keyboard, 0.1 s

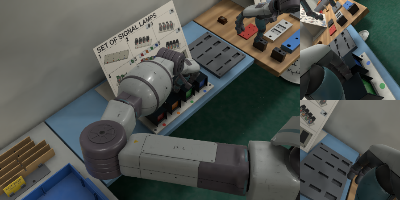R 416 1012 1165, 0 100 0, -70 0 72, 62, tips 22 17 153, 30 99 154, 6 99 155. L 135 1092 954, -13 98 12, -71 0 -70, 53, tips 21 -21 153, 30 -94 155, 5 -94 155. Base. Camera 1173, 0 78 62, 100 0 0

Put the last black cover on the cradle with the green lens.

R> x1 L> z9 thumb 0 2 0 index 0 -3 0 middle 0 -2 0
